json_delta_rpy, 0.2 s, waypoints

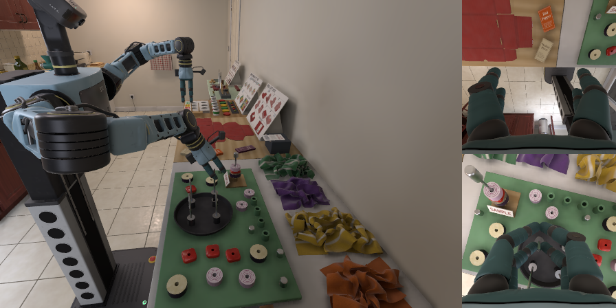R 509 -150 1022, 48 13 -87, 25 -97 0, 0, tips 19 -5 131, 19 8 131, -19 9 131, -19 -9 131. L 402 304 1170, 0 0 -100, 0 -100 0, 112, tips 19 66 131, 19 -66 131, -19 -66 131, -19 66 131. Base. Camera 455 -787 1444, 13 87 -48, 99 -14 2

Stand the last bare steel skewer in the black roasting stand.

{"right": {"position": {"x": 1.0, "y": -0.6, "z": -8.5}, "thumb": {"thumb_x": 0.0, "thumb_y": 2.8, "thumb_z": -1.0}, "index": {"index_x": 0.0, "index_y": -3.2, "index_z": -1.2}, "middle": {"middle_x": 0.0, "middle_y": -5.4, "middle_z": -2.3}, "ring": {"ring_x": 0.0, "ring_y": 5.5, "ring_z": -2.4}}, "base": {"forward": -0.1, "left": -0.2, "turn_left": 0.0}}
